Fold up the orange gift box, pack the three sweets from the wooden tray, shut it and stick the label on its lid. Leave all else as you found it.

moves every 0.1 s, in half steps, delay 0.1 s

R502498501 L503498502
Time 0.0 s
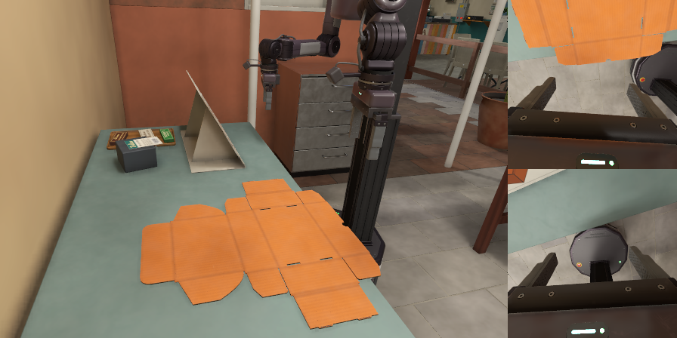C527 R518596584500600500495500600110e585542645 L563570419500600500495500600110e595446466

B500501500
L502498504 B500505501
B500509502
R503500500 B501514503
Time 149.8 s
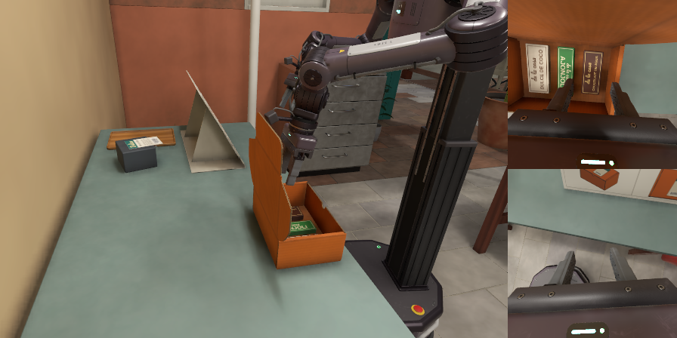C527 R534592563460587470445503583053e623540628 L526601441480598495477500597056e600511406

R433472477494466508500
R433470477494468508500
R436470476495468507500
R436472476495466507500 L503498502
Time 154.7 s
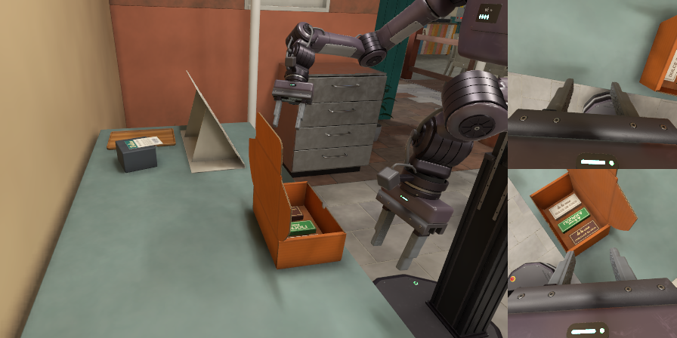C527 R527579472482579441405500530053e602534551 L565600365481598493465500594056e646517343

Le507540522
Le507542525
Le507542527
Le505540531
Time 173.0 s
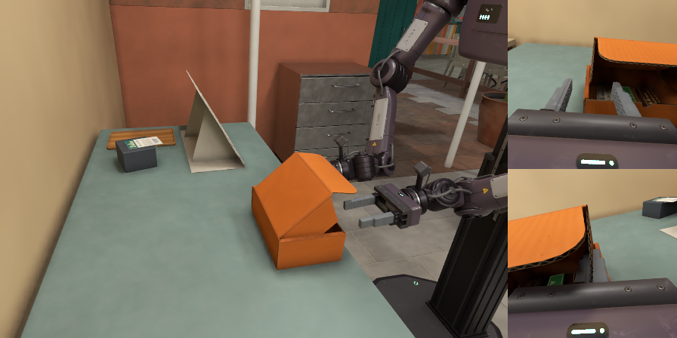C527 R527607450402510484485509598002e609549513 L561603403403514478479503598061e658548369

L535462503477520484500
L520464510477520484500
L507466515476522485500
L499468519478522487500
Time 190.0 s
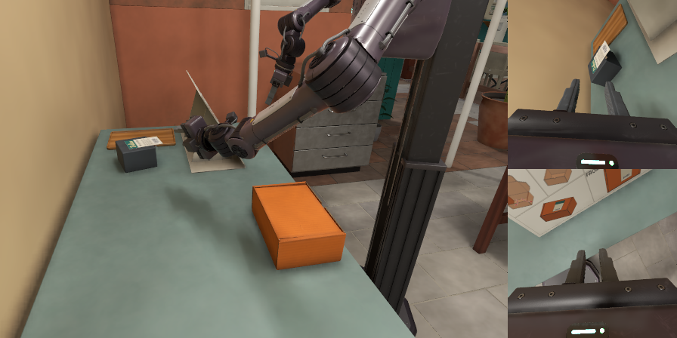C527 R516586560466594505516500599020e575491617 L450590479436526572544590506039e535525384

B530490479
B524492483
B518494487
B512496491
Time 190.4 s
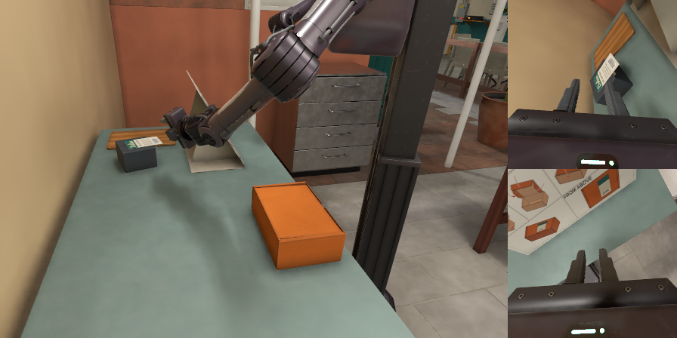C527 R509586573466594508523500597020e572491626 L437590496441526577544590503039e515525395

hold
hold
hold
hold
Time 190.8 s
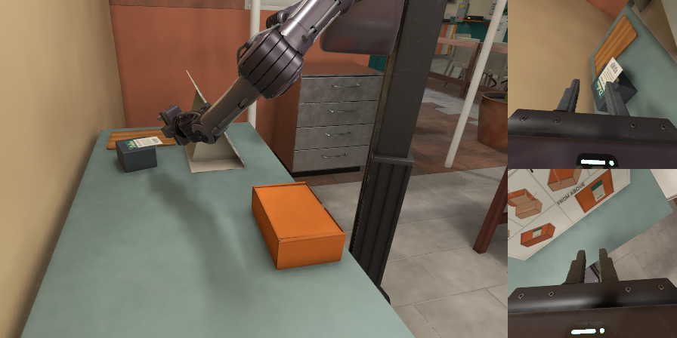C527 R507586576466594508524500597020e571491628 L434590500443526578544590503039e511525398

hold
hold
hold
hold
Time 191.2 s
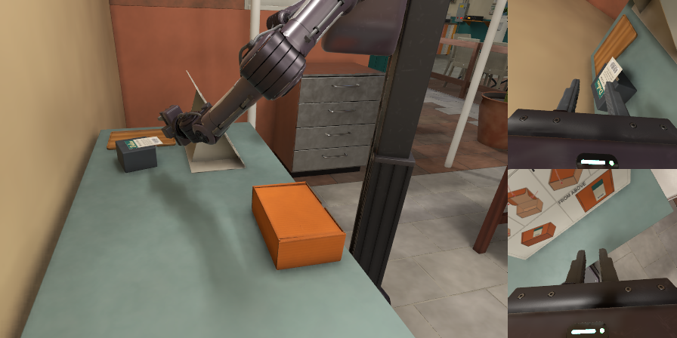C527 R507586575466594508524500597020e571491627 L434590500443526578544590503039e511525398

hold
hold
L497532518
L490564537500502500500
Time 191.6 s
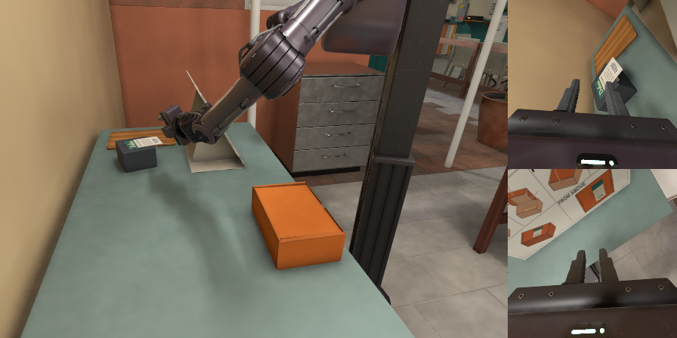C527 R507586575466594508524500597020e571491627 L434590500443526578544590503039e511525398

L490574545
L489570543500502500500
L487558542
L482542539
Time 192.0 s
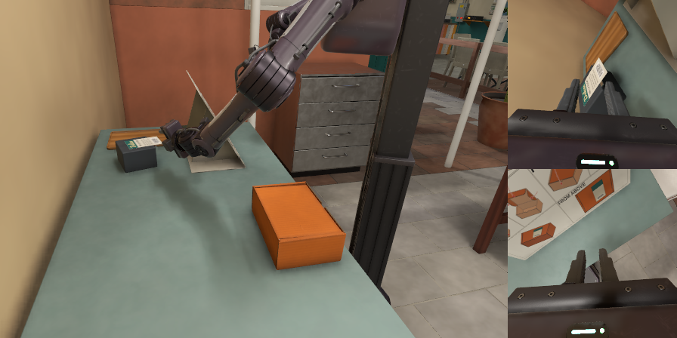C527 R507586576467594508524500597020e571491627 L432605509444526579544590502039e509536413

L481526533
L480514528
L481508526
L483506524
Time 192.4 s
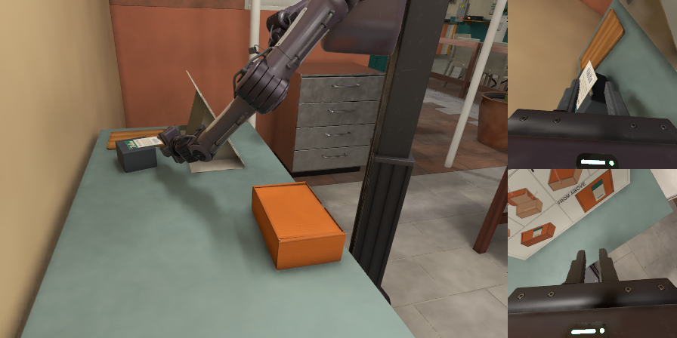C527 R507586576466594508524500597020e571491627 L427612517444526579544590502039e508541426

L484506523
L485506521
L492502514
hold
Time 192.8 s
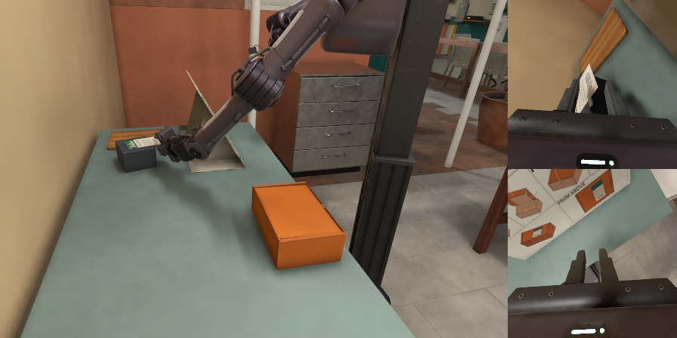C527 R507586576466594508524500597020e571491627 L423614523444526579544590502039e507542436

hold
L503498495500500500462
L502498497
hold
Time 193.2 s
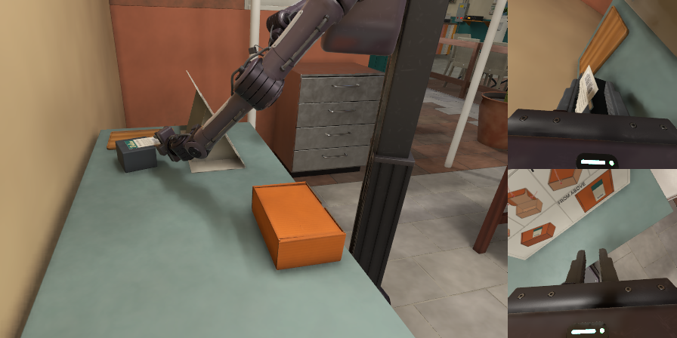C527 R507586576466594508524500597020e571491627 L423614524444526579544590502039e507542437

hold
hold
hold
hold
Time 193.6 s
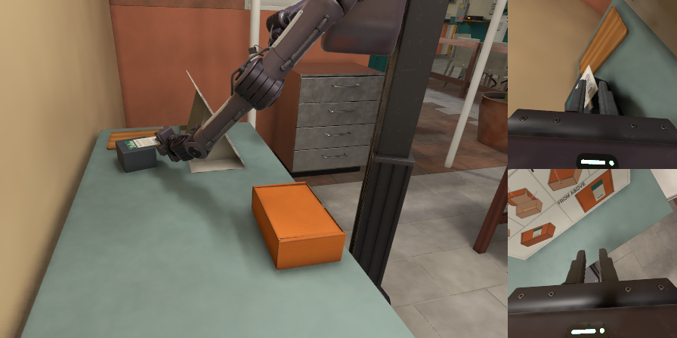C527 R507586576466594508524500597020e571491627 L423615524444526579544590502012e507542437

hold
L506518499
L504506498
L501492496
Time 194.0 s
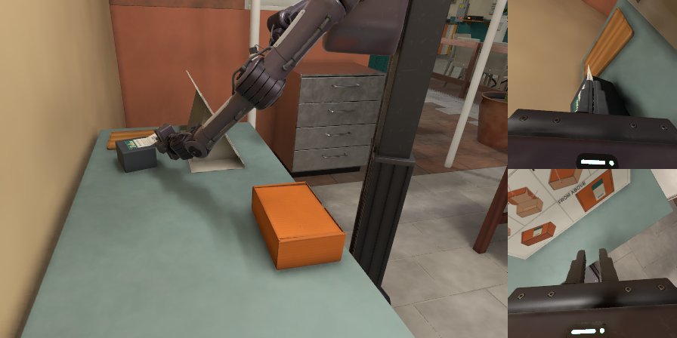C527 R508586575466594508524500597020e570491627 L422612524443523579542591503000e506542437

L499478494
L496464495
L495458494
L495458494
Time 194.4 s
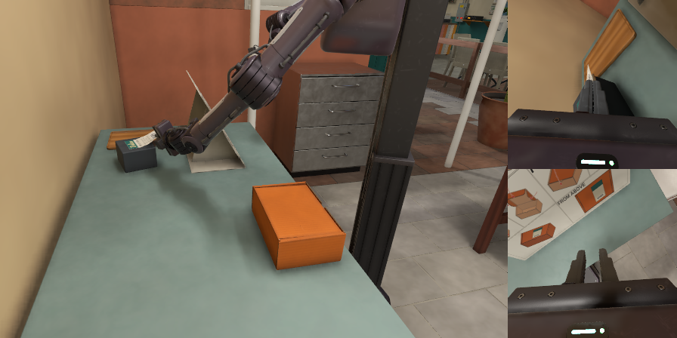C527 R507586576466594508524500597020e571491627 L421608523444526579544590502000e505539430

L495456494
L495454494e486476475
L495452494e485474477
L496456495
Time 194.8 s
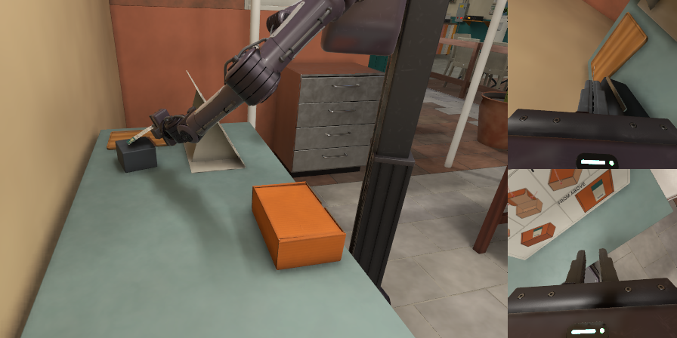C527 R507586576466594508524500597020e571491627 L420598522444526579544590502000e502535423

L500472497
L500488497
hold
hold
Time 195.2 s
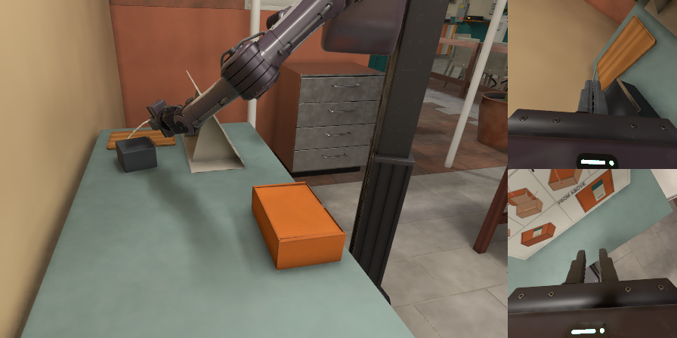C527 R507586575466594508524500597020e571490627 L419592522444526579544590502000e501532420

hold
hold
hold
L501500498
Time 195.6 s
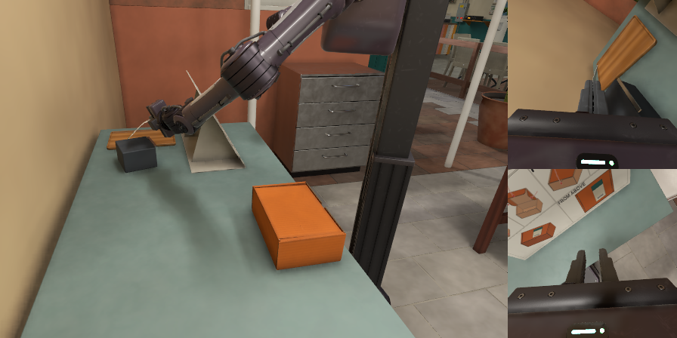C527 R507586576466594508524500597020e571490627 L419592522444526579544590502000e501532420

hold
hold
hold
L538480488506514502500
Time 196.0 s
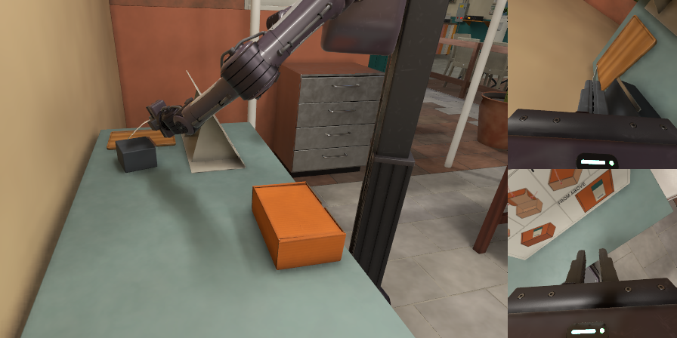C527 R507586576466594508524500597020e571490627 L419593522444526579544590502000e501532420

L575460477513526506500
L590454471514528508500
L585456474514528505500
L550472484508518503500
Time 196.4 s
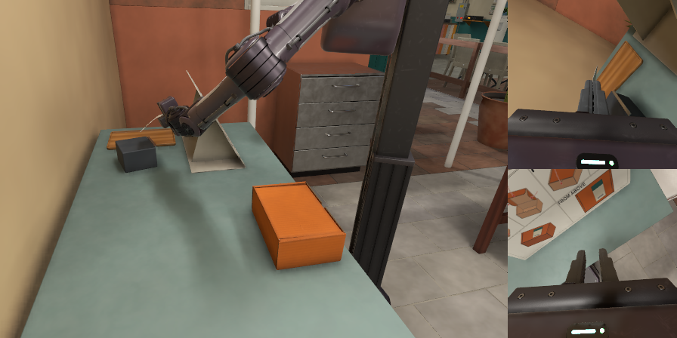C527 R507586575466594508524500597020e571490627 L434585517458517589541591502000e504529409

L518490496
L504498501502502501500
hold
hold
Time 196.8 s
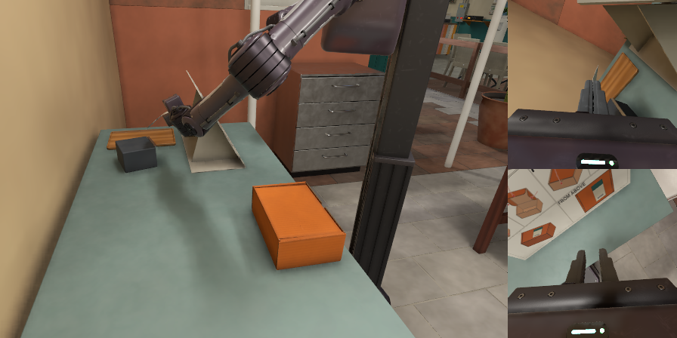C527 R507586576466594508524500597020e571490627 L438583516462515591541591502000e506527405

hold
hold
B498502501
B492506504
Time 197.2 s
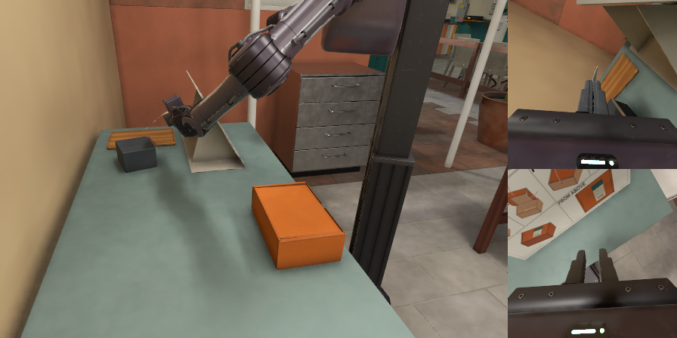C527 R507586575466594508524500597020e571490627 L438583516462515592540591502000e506527405

B484513508
L505496493 B475520513
B468526517
B461530520
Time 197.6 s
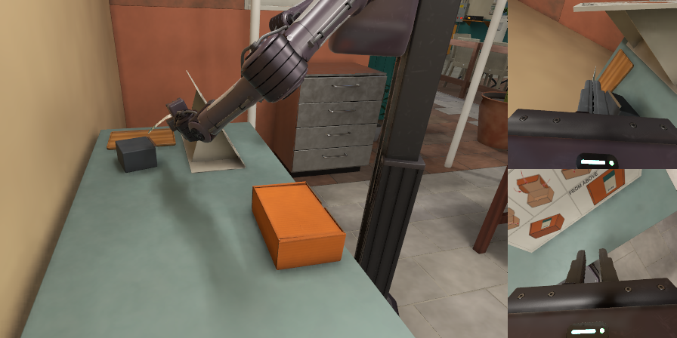C527 R511586565466594507521500598020e573490620 L444583504460515590541591503000e513526396

B456534523
B452537525
B450539526
B449540527
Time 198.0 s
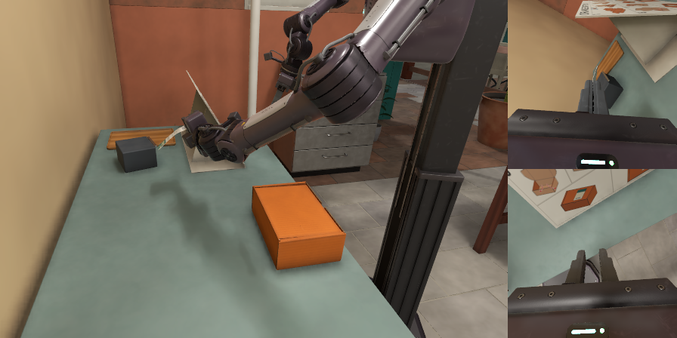C527 R523586539466594505514500599020e579490600 L460583473453515587540591506000e536527373

B450539527
B452538525
B455535523
B459531521
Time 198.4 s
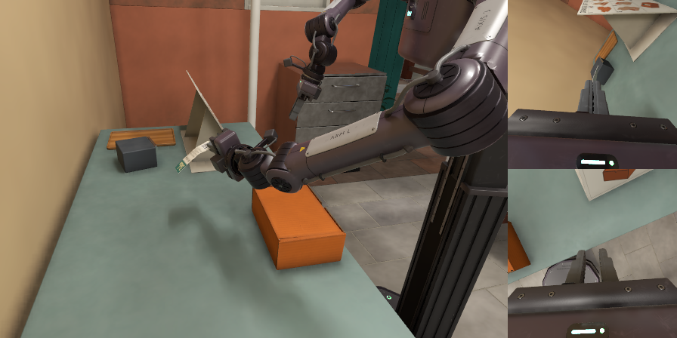C527 R537586512465594502506500600020e588490577 L480583440446514583539591510000e563527347

B465527518
B473522514
B481515510
B490508506
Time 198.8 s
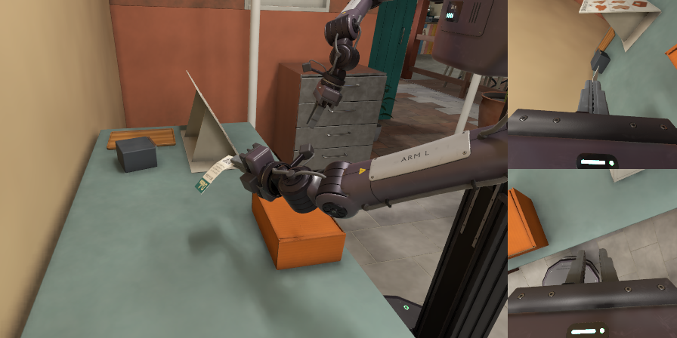C527 R548585495465594500501500600020e596490562 L495582421442514580539591512000e584527331

hold
hold
hold
hold
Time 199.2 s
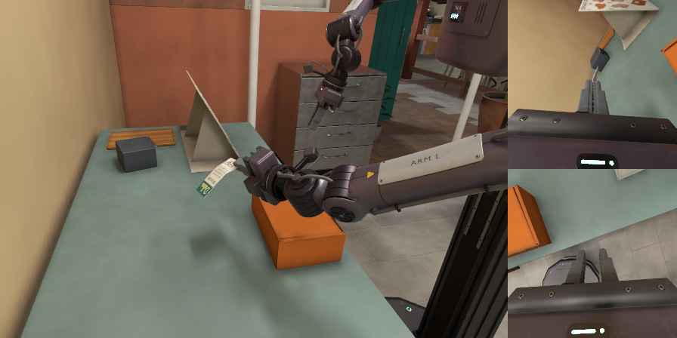C527 R548586494466594500500500600020e597490559 L495583420442515580539591512000e588527328

hold
hold
hold
hold
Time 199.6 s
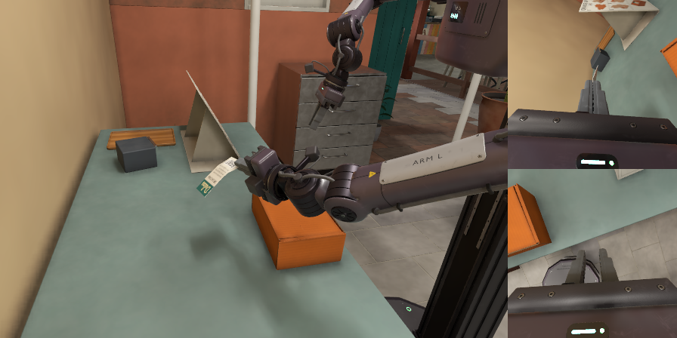C527 R549586493465594500500500600020e598490559 L496583419441515580539591512000e588527328

hold
hold
R482502463496494492480 L544502504493510500500
R461506428492490487500 L585506509487518498500
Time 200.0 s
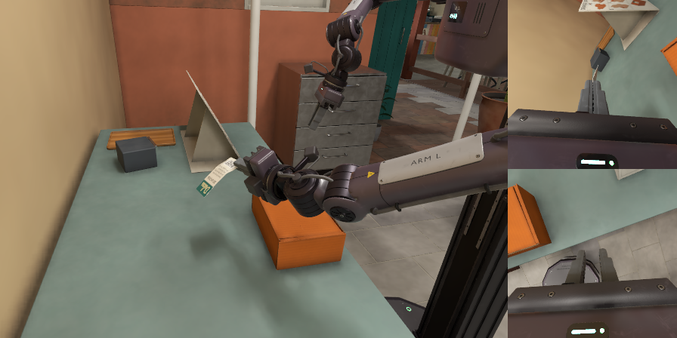C527 R548586493466594499499501600020e597490559 L497583420442515580539592510000e588527328

R453506415492488484500 L595508509485520497500
R454506413492488484500 L595508509484522498500
R454504416492488484500e422508437 L595508511484522498500
R455504419490488483500e428504432 L596506514485522497500
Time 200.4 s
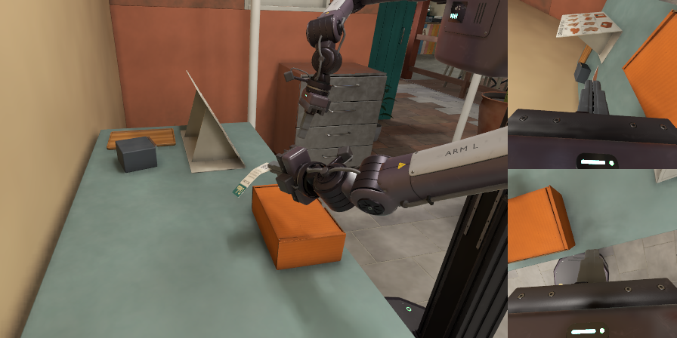C527 R537588474479597490491508599000e579494548 L517585422456527586541591493000e592520320

R455504421489488485500e438506431 L597508512485522497500
R455504419489488485500 L591508511484522498500
R455504419490488486500 L554504507490514500500
R454506420492488484500
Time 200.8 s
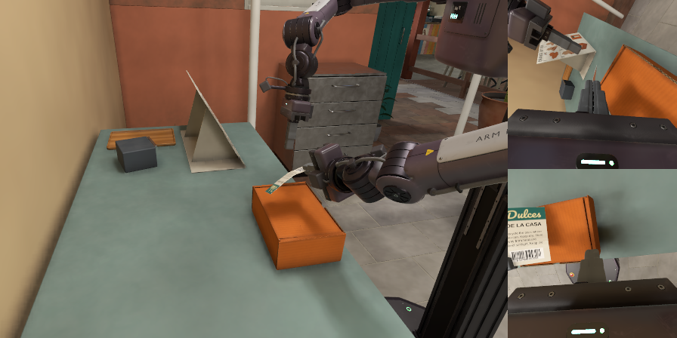C527 R526589456493598481483517597000e564495533 L537587424470537588540589476000e596515315

R452506419490488483500 L503500500
R457504425490488486500
R475500455495494494500
hold
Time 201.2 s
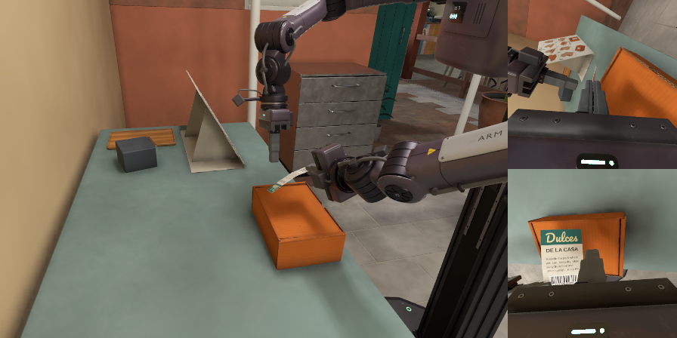C527 R516591438506597475477526594000e555498513 L537587424471537588540588476000e596514315

R504496505499500502500
L504498505
hold
hold
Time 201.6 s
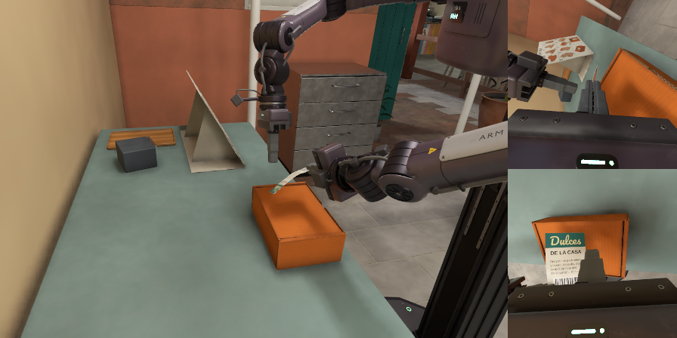C527 R516590438506597475477526594000e555498512 L538587424471537588540588476000e596514315

R499502502
R498502503 L500500503
hold
hold
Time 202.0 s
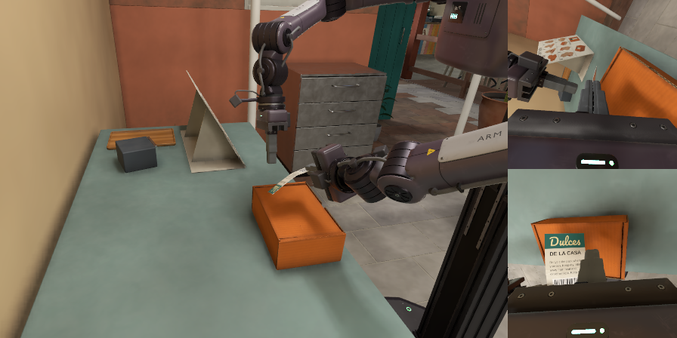C527 R516591438506597475477526594000e555498511 L537587424471537588540588476000e596514315

hold
L500522500
L498544499
L505546496
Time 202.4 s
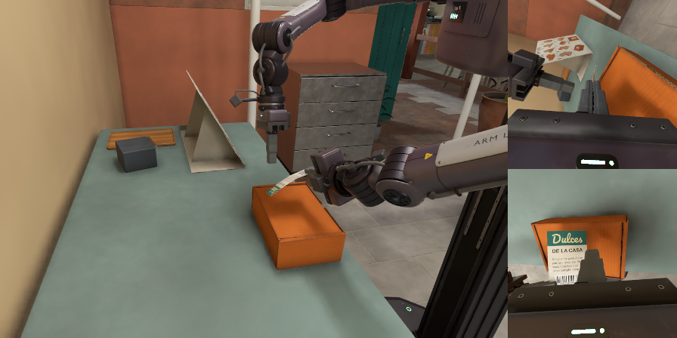C527 R516591438506597475477526594000e555498511 L537591424471537588540588476000e596515316

R504502498 L511538495
R510518480e494506474 L515532493e496510509
R515536459 L517528493
R516542447 L516526492
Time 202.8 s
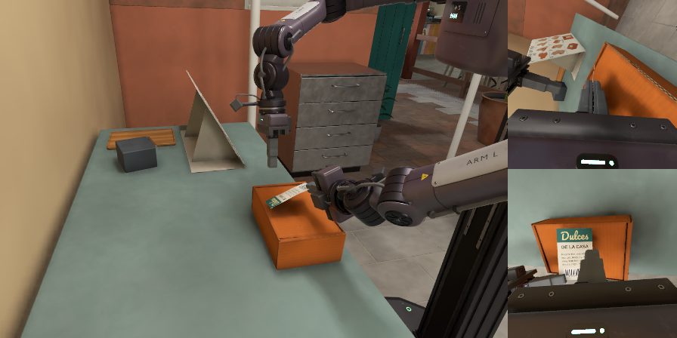C527 R517594435506597475477526594000e554499510 L539599423471537588540588476000e595519318

R516544447 L513528492
R517542448 L511526495
R516542453 L511524498
R512542467 L507514500
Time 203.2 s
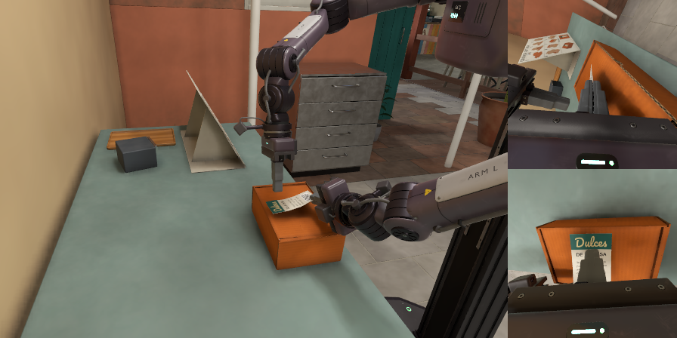C527 R520604423506597475477526594000e554505498 L542605421471537588540588476000e596522319

R507540483
R505532493
R504522501
R502518501
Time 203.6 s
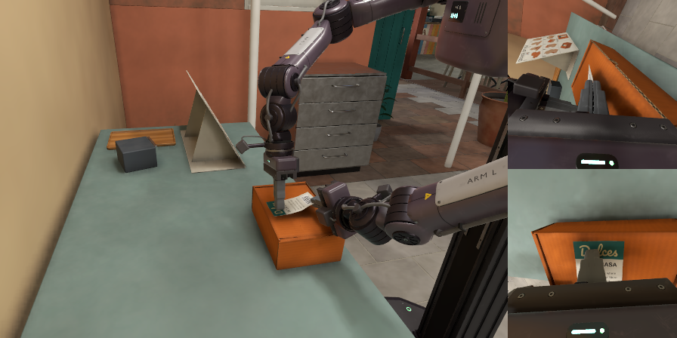C527 R521612419506597475477526594000e555511491 L542607421471537588540588476000e596523320

R500516503
R500514503
hold
hold
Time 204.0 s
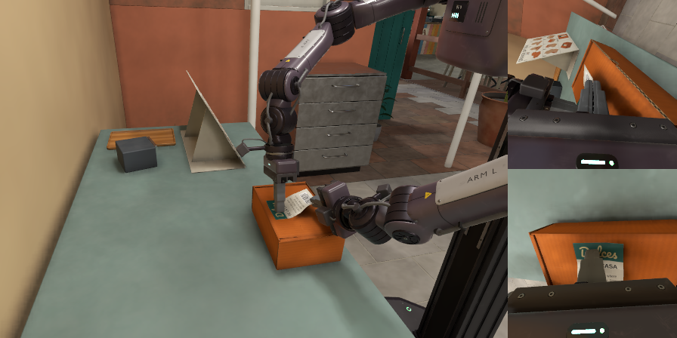C527 R521614419506597475477526594000e556512490 L542607421471537588539589476000e596523320

L500500500500500500500
hold
hold
hold
R502512504 L500498500500500500513
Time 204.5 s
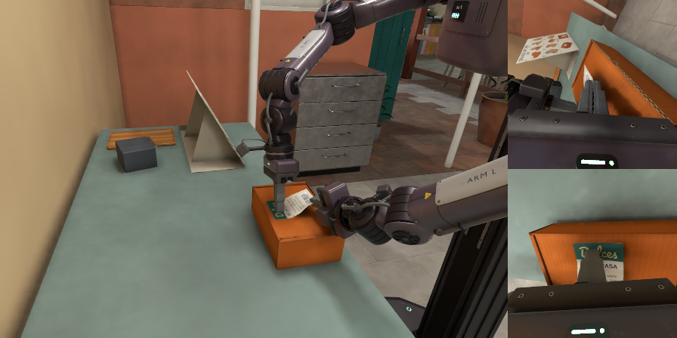C527 R521614419506597475477526594000e556512490 L542607421471537588539589476000e596523320

hold
hold
hold
hold
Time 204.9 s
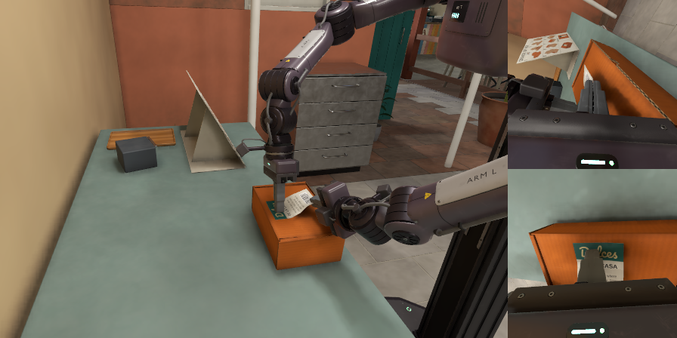C527 R521614419506597475477526594000e555512490 L541607421471537588539589476000e596523320

hold
L505498493
L511494481500500497500
L519492467
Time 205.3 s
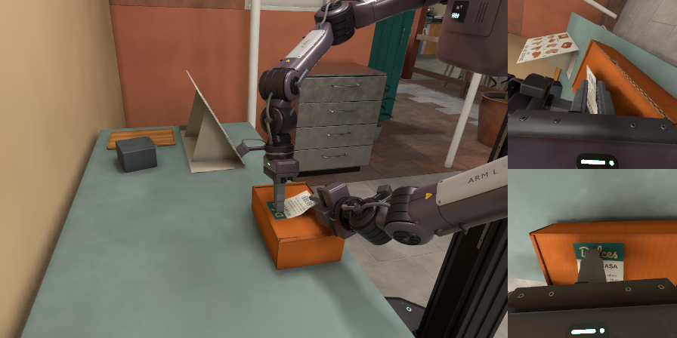C527 R521614419506597475477526594000e555512490 L542606420470537588539589476013e596522320

L522488459
L523486450
L530478440
L536472432500500500527
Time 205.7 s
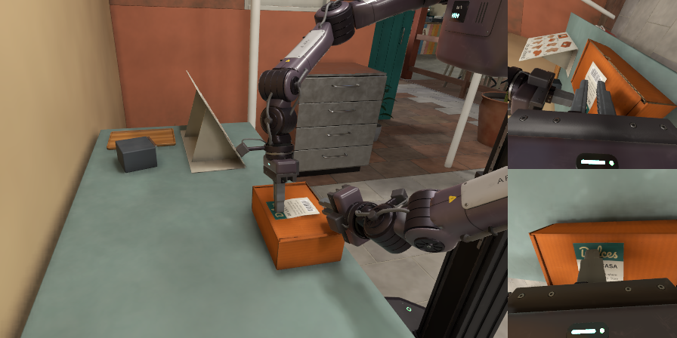C527 R521614419506597475477526594000e555512490 L546604410471538588540588476013e601517315

L539468427
R502506504 L539468427
R502488504 L537466428
R514476508 L530470440
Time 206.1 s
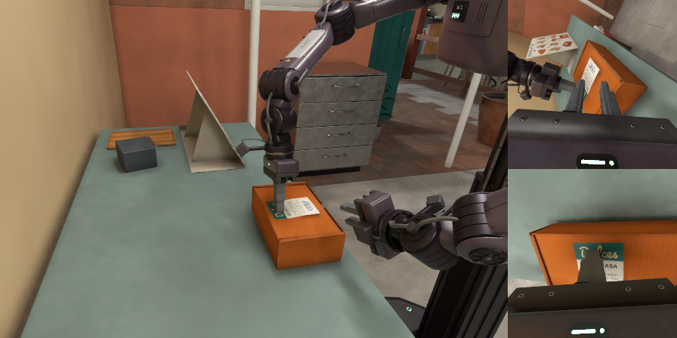C527 R521614419506597475477526594000e555512490 L555597394471538588540588476030e610505307

R541482515 L518484471
R553500518 L510496497
R533512512
R509518504
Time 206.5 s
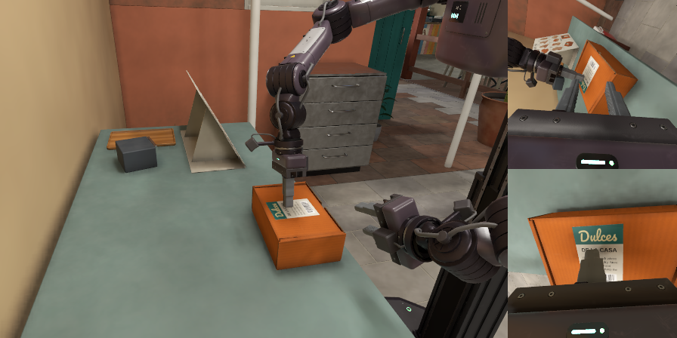C527 R527611421505597475477526594000e556512498 L559594386471538588541588476040e615499304

R500520500
R503516500
R503514500
R503506500
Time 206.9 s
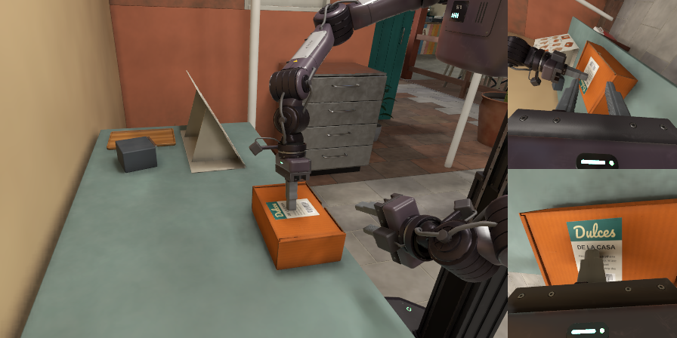C527 R528614421505597475477526594000e557513497 L559594386471538588540588476040e615499304

R503488500
R517478504e497486515
R547484516
R561500524
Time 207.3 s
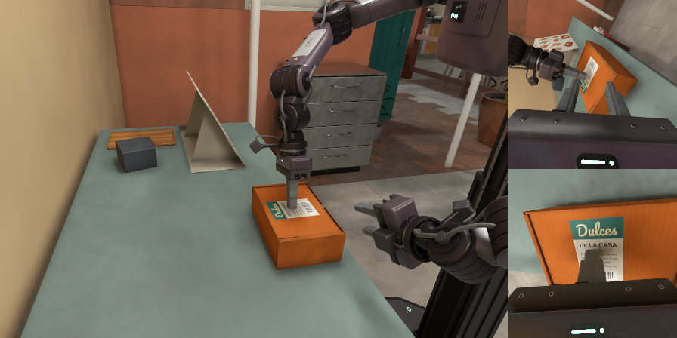C527 R529612421506597475477526594000e556512499 L558594386471538588541588476040e615499304

R540512516
R511516505
R502520501
R500518500
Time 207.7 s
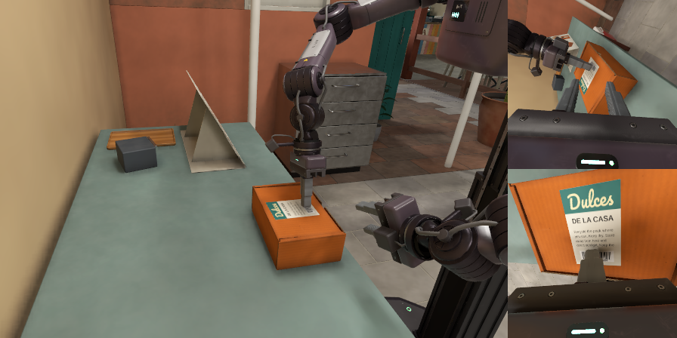C527 R538614424505597475477526594000e558514504 L559594386471538588540588476040e615499304

R500514500
R500504500
R500478500
R503452507500500500540
